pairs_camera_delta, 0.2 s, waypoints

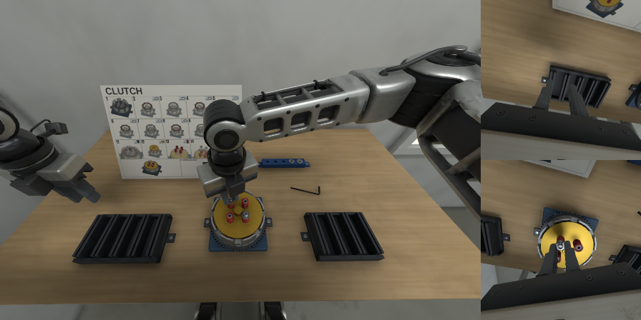R -25 91 392, 0 68 73, 90 -32 30, 15. L -360 85 371, 0 68 73, 100 0 0, 30. Base. Head 0 47. Camera 1311, 0 -68 -73

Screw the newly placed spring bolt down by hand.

R: position x=-1 y=+0 z=+0 rotation rx=+0.0 ry=-20.8 rz=-22.3 | L: position x=+0 y=+0 z=+0 | base forward=+0 left=+0 turn_left=+0.0
